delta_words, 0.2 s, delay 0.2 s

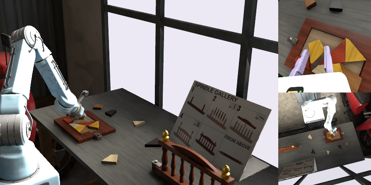R -283 782 1694, 28 67 69, 93 1 -38, 43. Base. Camera 842, 0 36 93, 100 1 0

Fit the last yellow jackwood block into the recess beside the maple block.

R left 21 down 3 near 13 tipaway 0 close 6 B500500500
